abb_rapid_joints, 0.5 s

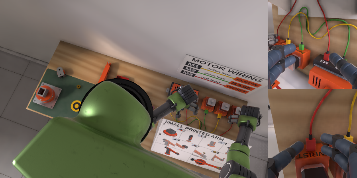R joints -8 16 55 -32 -65 -95, 544 -185 49, -6 16 -99, -42 89 17, 28, tips 0 -23 145, 12 22 147, -12 22 146. L joints -18 -10 101 -6 -95 -53, 403 67 144, 18 -51 -84, -29 79 -54, 57, tips 0 38 146, 12 -36 147, -12 -36 147. Torso joints 816. Base. Camera 53 148 1285, 21 18 -96, 64 -77 -1
T_ROB_R: MoveAbsJ [-8.1,15.8,55.5,-31.9,-64.6,-94.6], vmax, fine, tool0;
T_ROB_R: g_MoveTo 28.2;
T_ROB_R: Set_thumb [0.0,-23.2,145.4];
T_ROB_R: Set_index [11.5,22.4,146.6];
T_ROB_R: Set_middle [-11.5,21.7,146.3];
T_ROB_L: MoveAbsJ [-17.6,-10.0,100.9,-5.5,-95.3,-52.7], vmax, fine, tool0;
T_ROB_L: g_MoveTo 57.1;
T_ROB_L: Set_thumb [0.0,37.8,146.0];
T_ROB_L: Set_index [11.5,-36.3,147.0];
T_ROB_L: Set_middle [-11.5,-36.4,146.8];
Set_torso [816.2];
Set_base [0.0,0.0,0.0];

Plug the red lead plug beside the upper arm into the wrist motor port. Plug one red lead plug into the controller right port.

T_ROB_R: MoveAbsJ [-4.2,5.2,82.0,-20.5,-65.7,-117.9], vmax, fine, tool0;
T_ROB_R: Set_thumb [0.0,-23.4,145.8];
T_ROB_R: Set_index [11.5,22.3,146.6];
T_ROB_R: Set_middle [-11.5,21.6,146.4];
T_ROB_L: MoveAbsJ [-14.6,-11.1,107.8,-7.2,-98.7,-55.9], vmax, fine, tool0;
T_ROB_L: g_MoveTo 104.9;
T_ROB_L: Set_thumb [0.0,61.8,146.1];
T_ROB_L: Set_index [11.5,-60.3,147.0];
T_ROB_L: Set_middle [-11.5,-60.4,146.8];
Set_base [0.1,0.0,0.0];
